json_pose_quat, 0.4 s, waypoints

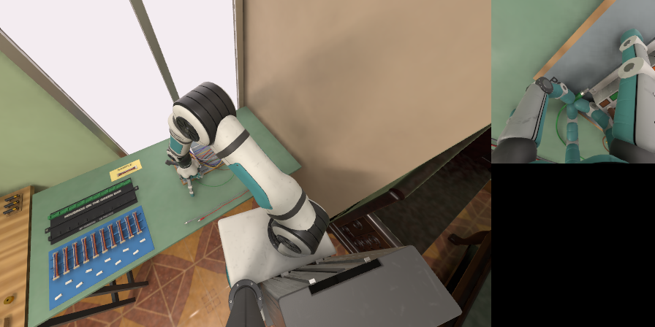R 493 311 11, 5 0 -100, 13 -99 0, 3, tips 0 -9 132, 101 -33 139, 5 8 132, -7 7 132, -100 -33 139. Base. Camera 7 168 832, 50 -16 -85, -29 -96 0
{"arm": {"position": [0.493, 0.311, 0.011], "rotation": [0.001, -0.998, -0.064, -0.027], "gripper": 0.003, "thumb": [0.000, -0.009, 0.132], "index": [0.101, -0.033, 0.139], "middle": [0.005, 0.008, 0.132], "ring": [-0.007, 0.007, 0.132], "little": [-0.100, -0.033, 0.139]}, "base": [0.000, 0.000, 0.000]}

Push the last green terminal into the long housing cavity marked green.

{"arm": {"position": [0.478, 0.294, 0.026], "rotation": [0.083, -0.990, -0.114, 0.028], "gripper": 0.000, "thumb": [0.000, -0.003, 0.128], "index": [0.091, -0.029, 0.144], "middle": [0.002, 0.002, 0.128], "ring": [-0.002, 0.003, 0.128], "little": [-0.094, -0.031, 0.144]}}
